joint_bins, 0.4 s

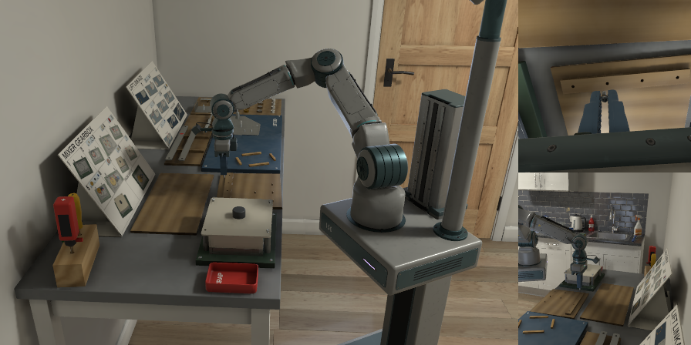R joints -81 -58 -113 97 -58 67 11, 352 -447 97, -1 0 -100, -43 -90 1, 8. Torso joints 558. Base. Camera 902 1014 842, -38 -82 -44, -91 42 1

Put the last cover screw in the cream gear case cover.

107 143 136 153 136 122 170 0 128 128 128 128
